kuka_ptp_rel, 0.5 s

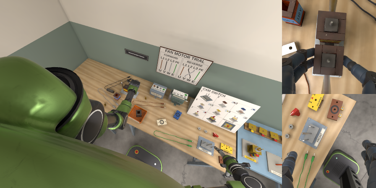R joints 52 -21 123 45 -87 91, 338 -401 197, 22 -14 -97, -80 -59 -10, 126, tips 0 -75 146, 12 74 147, -12 74 147. L joints 15 14 67 -14 -39 167, 588 427 79, -4 37 -93, 100 5 -2, 46, tips 0 31 145, 12 -32 147, -12 -32 147. Torso joints 841. Camera 93 35 983, 46 26 -85, 50 -87 0

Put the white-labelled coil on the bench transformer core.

L: GRIP(61.9)
L: SET_thumb({thumb_x 0.0, thumb_y 8.5, thumb_z 0.2})
L: SET_index({index_x 0.0, index_y -6.5, index_z 0.1})
L: SET_middle({middle_x 0.0, middle_y -7.6, middle_z 0.1})
